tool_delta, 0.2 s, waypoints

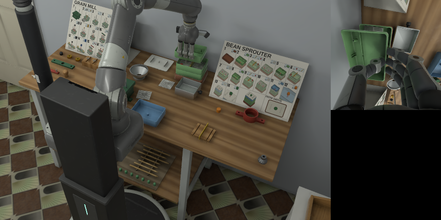R 136 1092 1522, 2 100 6, -34 6 -94, 0, tips 0 -12 175, 30 9 177, 0 8 177, -30 8 178. Base. Camera 1282, 1 70 71, 100 -2 0

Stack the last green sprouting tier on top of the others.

R497497508501501504501t500520490i500488495m500487494r500487494 B500500500
